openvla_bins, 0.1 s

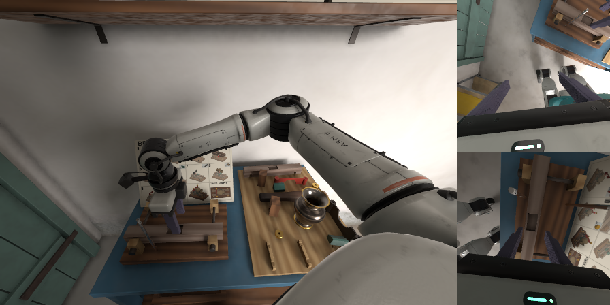R -161 215 488, 0 81 58, -5 -58 81, 57. L -318 218 129, 0 82 58, 84 -32 45, 128. Base. Head -33 35. Camera 600, 0 -82 -58

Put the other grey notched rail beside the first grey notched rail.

143 121 138 130 129 127 113 128 128 128 128 128 128 255 128 128 128 128 128
